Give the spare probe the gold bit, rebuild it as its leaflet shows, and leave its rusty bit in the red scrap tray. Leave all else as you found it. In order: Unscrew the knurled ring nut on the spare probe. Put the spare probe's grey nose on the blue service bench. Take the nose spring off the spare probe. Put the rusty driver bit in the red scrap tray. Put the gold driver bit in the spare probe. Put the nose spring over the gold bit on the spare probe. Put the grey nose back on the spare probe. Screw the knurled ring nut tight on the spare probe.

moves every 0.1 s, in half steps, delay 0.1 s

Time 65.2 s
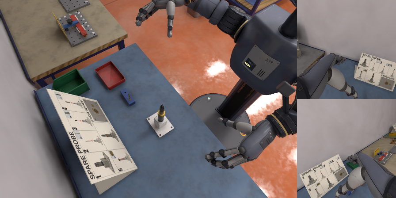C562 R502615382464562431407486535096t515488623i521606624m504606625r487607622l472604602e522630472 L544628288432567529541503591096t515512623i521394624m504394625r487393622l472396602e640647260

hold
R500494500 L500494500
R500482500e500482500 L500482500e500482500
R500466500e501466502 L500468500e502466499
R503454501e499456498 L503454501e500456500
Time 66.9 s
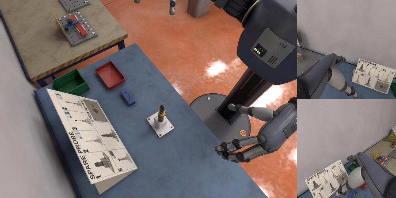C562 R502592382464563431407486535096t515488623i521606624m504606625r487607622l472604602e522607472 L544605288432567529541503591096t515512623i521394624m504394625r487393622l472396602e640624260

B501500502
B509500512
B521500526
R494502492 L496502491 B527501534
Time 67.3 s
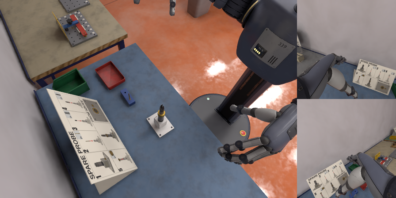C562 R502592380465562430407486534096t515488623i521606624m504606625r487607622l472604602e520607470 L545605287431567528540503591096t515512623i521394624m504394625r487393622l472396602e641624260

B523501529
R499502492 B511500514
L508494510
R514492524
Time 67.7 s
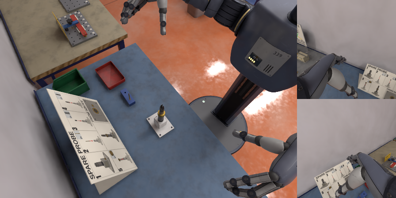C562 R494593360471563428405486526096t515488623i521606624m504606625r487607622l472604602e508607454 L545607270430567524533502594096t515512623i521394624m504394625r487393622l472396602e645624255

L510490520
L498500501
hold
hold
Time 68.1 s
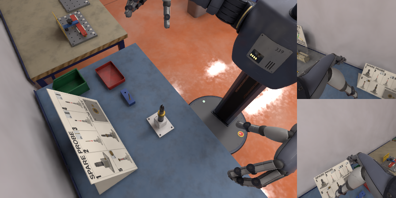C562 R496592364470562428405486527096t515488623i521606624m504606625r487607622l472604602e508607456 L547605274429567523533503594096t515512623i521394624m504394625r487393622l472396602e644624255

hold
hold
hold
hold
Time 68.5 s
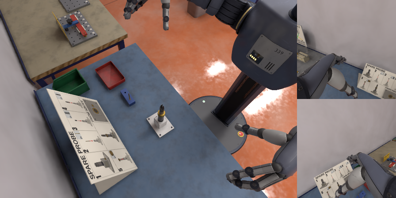C562 R496592364470562428405486527096t515488623i521606624m504606625r487607622l472604602e508607455 L547605274429567523533503594096t515512623i521394624m504394625r487393622l472396602e644624255

Rr500498500
Ri501500500m501500500r500475500l501490505
Ri502500500m502500500r501445484l504460505
Ri502500500r502441459l507438483
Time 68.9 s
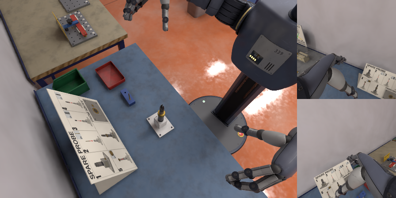C562 R496592363470563428405486527096t515488623i522605624m504606625r487591622l472598605e508607455 L546605273429567523533503594096t515512623i521394624m504394625r487393622l472396602e644624255

Rr502462446l506448457
Rr501488462l503476456
Rr501499484l500498474
Rl500500493
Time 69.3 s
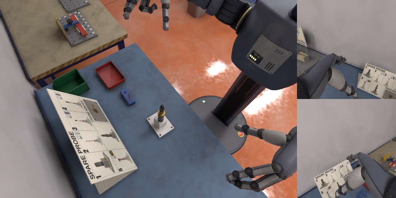C562 R496592364470562428405486527096t515488623i523606624m506606625r489540570l479538569e508607455 L546605274429567523533503594096t515512623i521394624m504394625r487393622l472396602e644624255

Rr500500499l501500498
Rr500500499l501500498 Li499500500m500508500r500503501
Li497500500m500530494r500525500l501510505
Li495500500m501553474r501555484l504540505
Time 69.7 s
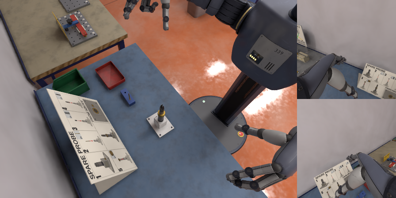C562 R496592364470562428405486527096t515488623i523606624m506606625r490540566l479539561e508607455 L546605274429567523533503594096t515512623i521394624m504399625r487395622l472396602e644624255

Li495500500m502551453r502559458l507562483
Lm502530457r502538446l506552457
Lm501509475r502512462l503524456
R500500500 Ll500502474
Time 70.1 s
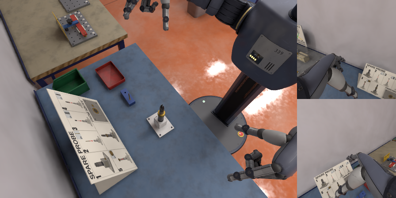C562 R496592364470562428405486527096t515488623i523606624m506606625r490540566l479539560e508607455 L546605274429567523533503594072t515512623i515395624m506456578r489460575l479462576e644624255

Ll500500493
Lr500500499l501500498
Ll501500498
R501502497
R506506493498496496500
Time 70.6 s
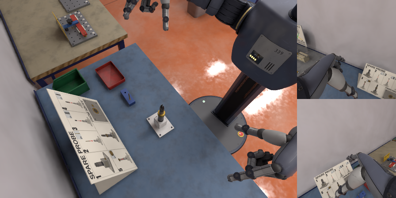C562 R496592363470562428405486527096t515488623i523606624m506606625r490540566l479539560e508607455 L546605274429567523533503594072t515512623i515395624m506456575r490460567l479461561e644624255

R511512485497492493500
R514518477495490487500e501500502
R520522470492486481500e502498499
R529528464491484478500e501500502
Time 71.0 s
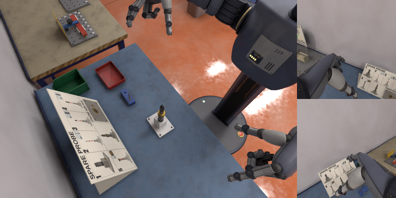C562 R499595359479562424403493521096t515488623i523606624m506606625r490540566l479539560e508608455 L546605274429567523533503594072t515512623i515395624m506456575r490460566l479461560e644624255

R537534459489482472500e501500502
R545538456487480464500e499504503
R551538455484480457500e501502502
R559538454483480449500e502500504
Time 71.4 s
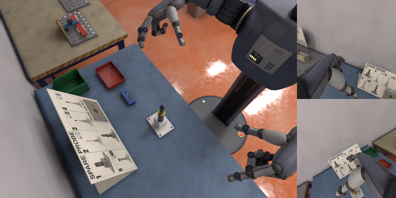C562 R508603350504557418402518507096t515488623i523606624m506606625r490540566l479539560e508608455 L546605274429567523533503594072t515512623i515395624m506456575r490460566l479461560e644624255

R569536457482480440500e501504502
R574532459481484432500e499506503
R575526461480488424500e500506504
R572514464481490417500e500504506 L500500500
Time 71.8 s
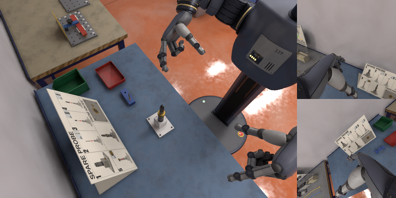C562 R522609341533539414416554493096t515488623i523606624m506606625r490540566l479539560e508608455 L546605274429567523533503594072t515512623i515395624m506456575r490460566l479461560e644624255

R567502468482496408500e500506504
R558492472483502401500e500508504
R545484473485508394500e500508504
R525472470487514389500e499504498
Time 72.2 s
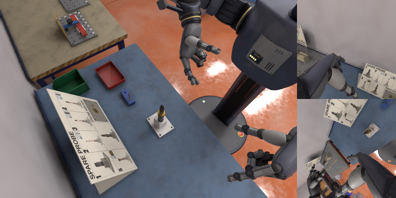C562 R538608333547492412476595479096t515488623i523606624m506606625r490540566l479539560e508609456 L546605273429567523533503594072t515512623i515395624m506456575r490460566l479461560e644624255

R507464469491520383500e498502494
R488458466492524376500e496500491
R473456461495526372500e493496483
R459456458499526371500e491490473
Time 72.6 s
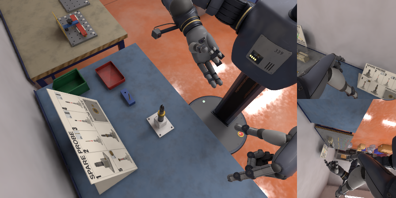C562 R538600327515461409546584472096t515488623i523606624m506606625r490540566l479539560e507609455 L546605274429567523533503594072t515512623i515395624m506456575r490460566l479461560e644624255

R452464457501526370500
R445480456503528371500
R439498458504530373500
R437518461505534375500
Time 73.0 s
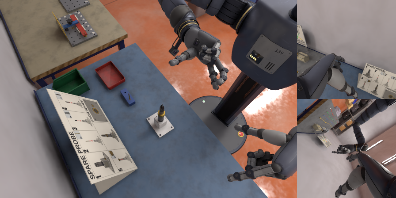C562 R524593317456480412589503455096t515488623i523606624m506606625r490540566l479539560e506606448 L546605274429567523533503594072t515512623i515395624m506456575r490460566l479461560e644624255

R437538467506536378500
R441554477509540386500
R446568485510544392500e496486463
R456578494510548399500e497484462
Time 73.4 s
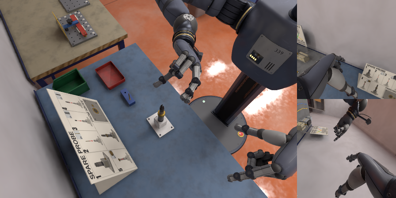C562 R510604311439535429546442432096t515488623i523606624m506606625r490540566l479539560e504603440 L546605273429567523533503594072t515512623i515395624m506456575r490460566l479461560e644624255

R467584505511550407500e498486464
R477588514513552415500e498488464
R485588521515552425500e501486465
R492582529516552433500e502486467
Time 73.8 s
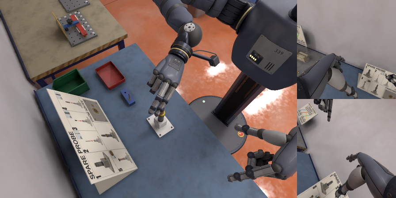C562 R504625314456577454476441423096t515488623i523606624m506606625r490540566l479539560e503601432 L546605273429567523533503594072t515512623i515395624m506456575r490460566l479461560e644624255

R502574536518552443500e502486469
R508568540519550451500e502488469
R512560540520548459500e502490469
R514550540519544466500e502490473
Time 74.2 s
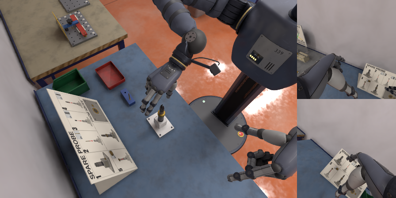C562 R505641322479595477429470437096t515488623i523606624m506606625r490540566l479539560e504598426 L546605274429567523533503594072t515512623i515395624m506456575r490460566l479461560e644624255

R514540540517538473500e504492477
R513532536517534478500e503492481
R513526531515528483500
R513520527513522488500
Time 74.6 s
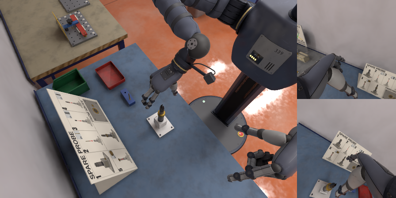C562 R509650331495600493410492457096t515488623i523606624m506606625r490540566l479539560e504597421 L546605274429567523533503594072t515512623i515395624m506456575r490460566l479461560e644624255

R511514521510518492500
R506508515507512495500
R503504507505506496500
hold
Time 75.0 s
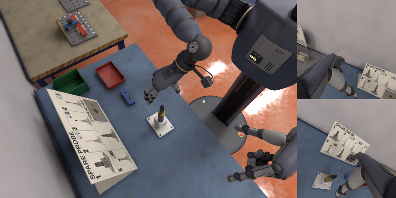C562 R511653336500600499405499468096t515488623i523606624m506606625r490540566l479539560e504596419 L546605273429567523533503594072t515512623i515395624m506456575r490460566l479461560e644624255

hold
hold
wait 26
R500520500501514502500t500508501i500489501m500492500 L496540512498502496500t500492502i500514502
R500542500501526502500t500512501i500485501m500488500 L494580522500504494500t500488502i500517502
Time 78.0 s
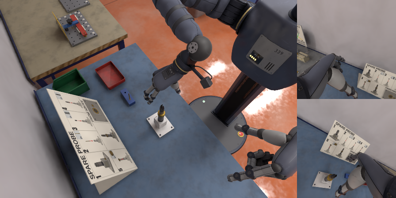C562 R511653336500600500405500468096t515488623i523606624m506606625r490540566l479539560e504596419 L546605274429567523533503594072t515512623i515395624m506456575r490460566l479461560e644624255

R499552498500532500500t500512501i501487500m500488500 L490598523499504492500t500489501i500515501
R499550498500532500500t500512500i501489500m500488500 L490596523499504492500t500489500i500511500
R500550500500532500500t500513500i500488500m500488500e501512461 L492594527497504493500t500491500i500511500
R501548502500532500500t500513500i500487500m500488500 L492594529497504493500t500490500i500511500
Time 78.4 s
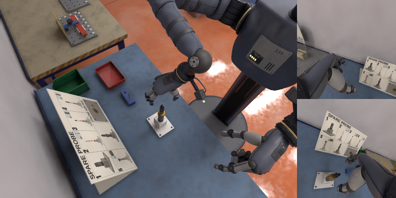C562 R511663335500600500401500489074t515502624i524589625m506592625r490540566l479539560e504600411 L545624278434571524536502593049t515499625i515413626m506456575r490460566l479461560e646632255

R501548502500532500500t500512500i500495500m500488500 L492594529499506492500t500490500i500511500
R502550499500532500500t500504500i500495500m500495500 L492594527499506492500t500491500i500512500
R499550498500534500500t500502500m500495500 L491594525499504492500t500491500i500506500
R500550500500532500500t500498500i500499500m501500500 L491594525500504494500t500491500i500505500
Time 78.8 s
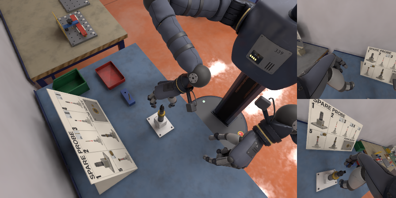C562 R511673336500600500401500513047t515516624i524578625m506578625r490540566l479539560e504604403 L543645285439575525540501592030t515487625i515427626m506456574r490460566l479461560e646641256

R500548500500532500500t500507499i500497499m500495499r500500499l500500499 L492594527497504493500t500490500
R500548500500532500500t500503500i500499500m500499500r499500500 L494588526497504493500t500496499i500508499r500500499l500500499
R500548500500532500500t500506499i500496499m500496499r500500499e506528467 L496554517t501485496i502518495m500500497r500500497l500500498
R500546500500534500500t500499500i500501500m500501500r500500501 Lt500496499i500503499m501500500r499500500l500500499
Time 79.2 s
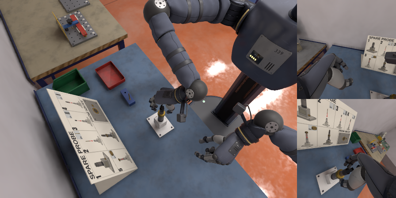C562 R511683335500600500406500535042t515518624i524575625m506575625r490540566l479539560e504611396 L542663290443578526542501591018t515477625i515432626m506456574r490460566l479461560e645650258

R500530500500548500500 L500500500t499500501i499494501m500500501r500500501
R503512501500562500500i500502501e516500461 Ll500500501
R500504500500568500500e522476459
R500500500500564500500e521476466 L502500499i500498500
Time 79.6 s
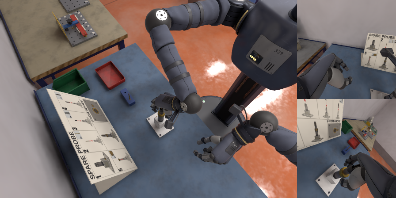C562 R511691336500600500426500567041t515519624i524575625m506575625r490540566l479539559e506615389 L541667291444579526543500590013t515474624i515435625m506456575r490460566l479461559e645651259

R502500499500540500500
R500500500500514500500
hold
hold
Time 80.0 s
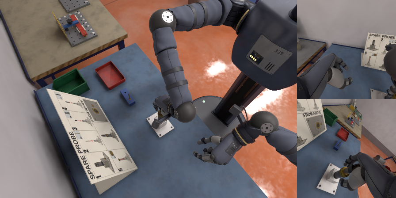C562 R511691335500600500450500587042t515518624i524575626m506575625r490540566l479539559e509613384 L541668291444579526543500590015t515474625i515433625m506456575r490460566l479461560e645651259

Rt500504501i500495500m500497501
Rm500496501
Rt500505500i500495500m500495500
Rt500504499m500498499
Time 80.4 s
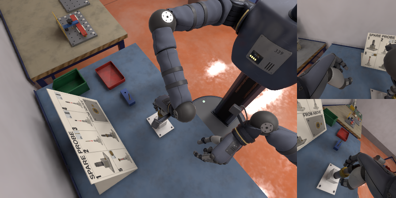C562 R511691335500600500450500587038t515520625i524573626m506574625r490540566l479539559e509613384 L541667291444579526543500590015t515474625i515433625m506456575r490460566l479461560e645651259

Rt501512497i499494498m500494498r500500498l500501499
Rt500503500i500498500m500498500r500500499l500501500
Rt500510498i500495499m500495499r500500498l500500499
Rt502524493i499488497m500490497r500500497l500500498
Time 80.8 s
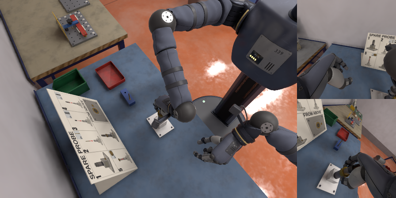C562 R511691335500600500450500587028t515525624i523568625m506568624r490540565l479539559e509613384 L541667291444579526543500590015t515474625i515433625m506456575r490460566l479461560e645651259

Rt504538483i498480493m499483492
Rt504539482m499483492r500500497l501501497
R498500501500492500500i497480493m500482493r500500497
R498498501500454500500t503537484m500484494l501501498e498480512
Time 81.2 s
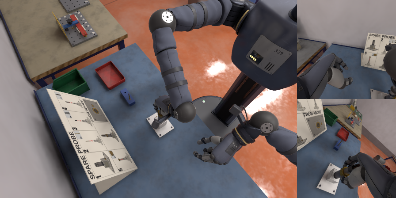C562 R511691335500600500450500587024t516527624i524566625m505566624r490540563l478539557e509613384 L541667291444579526543500590015t515474625i515433625m506456575r490460566l479461560e645651259

R498498501500414500500t502534486i496481494r500500497l500501498
R498500501498392501500t499531488i498483495m500487495l500500498e488464544
R497500499498386501500t495527491i498485496m501491497r500501497l500500498
R497498497500386500500t492523492i499487496m502495498l500501498e481470570
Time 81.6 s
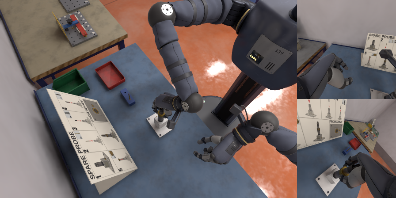C562 R511691336500600500413500550022t522528624i523567625m504563624r490540559l479541554e508608389 L542667291444579526543500590015t515474625i515433625m506456575r490460566l479461560e645651259

R497500497500386500500t490519494i498488497m502496499l500501498
R499500498500388500500t493517494i499490497m501495498r500501499e473504604
R500500500500388500500t497516495e471530620
R499500503497388499500t500516496r500502499
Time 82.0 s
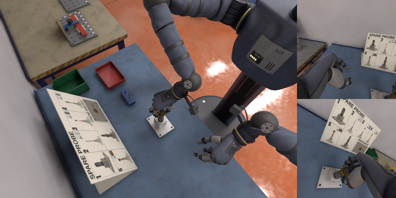C562 R511691335500600501405500469025t514527624i524567625m506567625r490541557l478542551e503604407 L542668291444579526543500590015t515474625i515433625m506456575r490460566l479461560e645651259

R499500503497392499500t502520494i498490497m500491497
R499500503500406500500t503525492i497488497m500490496
R500500500500422500500t503526491i497487496m500489496
R500500500499430498500t503527491i497486496e509470511
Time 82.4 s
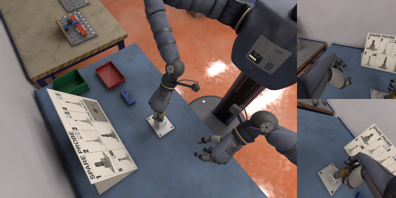C562 R511691335500600501454501411025t514527624i525566625m506567625r490543556l478542551e501607426 L541667291444579526543500590015t515474625i515433625m506456575r490460566l479461560e645651259

R498500501499438498500
R498500501499450498500t502523492i498487496m500490496e505480496
R499500498498456501500t502525491i498486495m500489496e496518510
R499500498498456501500t502523492i498487496m500490496
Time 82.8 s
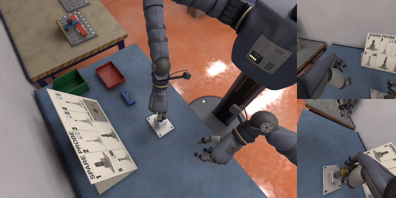C562 R511691336500600501494501400024t515527624i524567625m506567624r490543556l478542551e503602427 L541667291444579526543500590015t515474625i515433625m506456575r490460566l479461560e645651259

R498500501500456500500t501518495i498491498m501494498
R500500500502448499500t501522493i498489497m500492497
R500500500500436500500t501525492i497486496m500490497
R500500500500428500500
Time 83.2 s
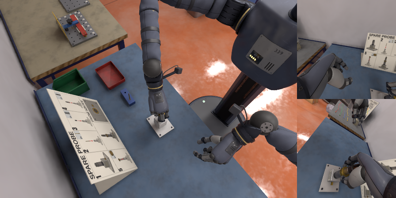C562 R511691335500600501531501405025t515527624i524567625m506566624r490543556l478542551e500612430 L541667291444579526543500590015t515474625i515433625m506456575r490460566l479461560e645651259

R500500500500418500500e493540455
R500500500500402500500t501523492
R502500499500390500500t501522493i498486496e499530414
R502500499500388500500i498487496m501491496
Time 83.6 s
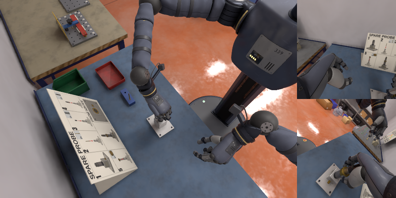C562 R511691336500600500580500440024t516527624i524567626m505566625r490543556l478542551e499622422 L541667291444579526543500590015t515474625i515433625m506456575r490460566l479461560e645651259

R502500499502388499500t500521493e515506394
R502500499503388501500m501492497
R502500499502388504500i498488496
R501500502501388502500e527494418
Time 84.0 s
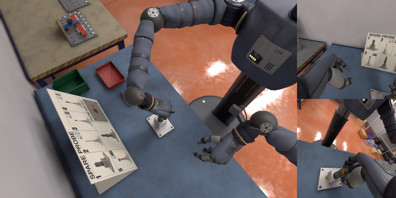C562 R511691335501600499598499518025t516527624i524567625m506566624r490543556l478542551e501625401 L541668291444579526543500591015t515474625i515433625m506456575r490460566l479461560e645651259

R501500502501386502500t500523492i498487496m500491497
R501500502502388504500e525480440
R500498500503416503500t500512497i499494498m500496498
R500498500503460503500t501500500i500501500m500501500
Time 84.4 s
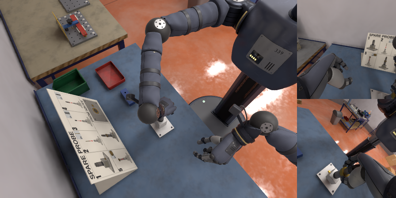C562 R511691335501600499561500579025t515526624i524566625m506566624r490543556l478542551e506623387 L541667291444579526543500590015t515474625i515433625m506456575r490460566l479461560e645651259

Rt500498500i500502500m500502500
Rt499497500i500502500m500503500
Rt499497500i500503500m500504500
Rt499497500i500503500
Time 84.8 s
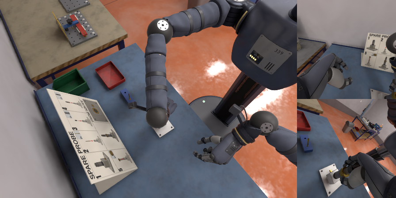C562 R511691335501600500538500593030t516524624i524569625m506568625r490543556l478542551e507622385 L541667291444579526543500590015t515474625i515433625m506456575r490460566l479461560e645651259

Rr500499501l500499501
Ri499502500r500497503l501498503
R501500502500528500500m500501500r500498506l501498505
R501500502498572501500r500499504
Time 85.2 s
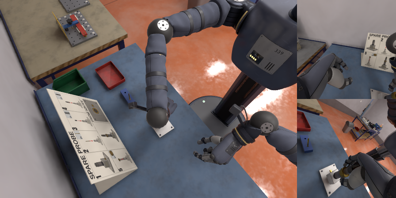C562 R511691335500600500538500593036t515521624i524572625m506572625r490541557l478540552e508622385 L541667291444579526543500590015t515474625i515433625m506456575r490460566l479461560e645651259

R498502501498602501500r500500503e478514548
R496500502500610500500m500501501r500500502l500500502
R498500501500612500500e475502575
R501500502499612498500r500500502l500500502
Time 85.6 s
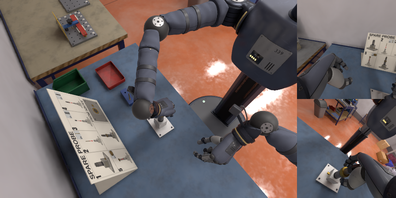C562 R511691335499600500586501551037t515521624i523573625m506573625r491540562l479539556e504625393 L541668291444579526543500590015t515474625i515433625m506456575r490460566l479461560e645651259

R501498502499612498500r500500502l500500502e478494600
R501498502497612499500
R501498502498612501500r500500502
R501500502498612501500l500500501e499472598
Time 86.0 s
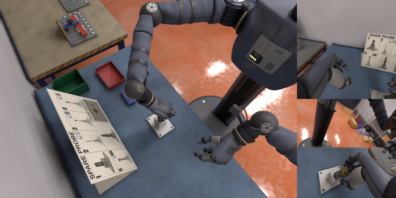C562 R511691335500600501598500480037t515521624i523573625m506573626r491540564l479539559e499624413 L541667291444579526543500590015t515474625i515433625m506456575r490460566l479461560e645651259

R502498499497600499500
R502498499497584499500
R502500499498576501500e508452531
R502500499498566501500e511432506
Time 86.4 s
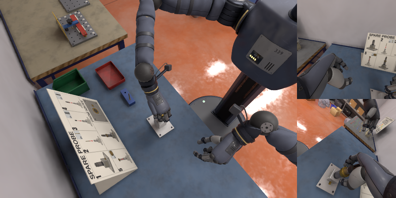C562 R511691335500600501551501414037t515521624i523573625m506573626r491540566l478539560e499618429 L541667291444579526543500590015t515474625i515433625m506456575r490460566l479461560e645651259

R502498499500554500500
R501498502500546500500
R501500502500544500500e509464490
R503500501499544498500e500500506
